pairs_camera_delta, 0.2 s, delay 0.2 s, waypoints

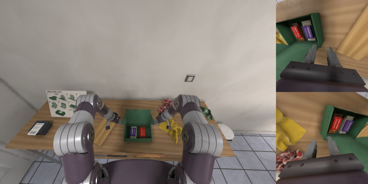R 171 271 883, -32 60 73, -89 7 -44, 38. L -168 270 882, 33 59 74, -90 -6 44, 37. Base. Camera 1814, 0 -72 -69

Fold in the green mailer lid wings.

R: position x=-18 y=-6 z=+28 rotation rx=+6.6 ry=-15.9 rz=-5.9 grip=+40 | L: position x=+19 y=-6 z=+28 rotation rx=+6.7 ry=+16.0 rz=+6.2 grip=+40 | base forward=+0 left=+0 turn_left=+0.0
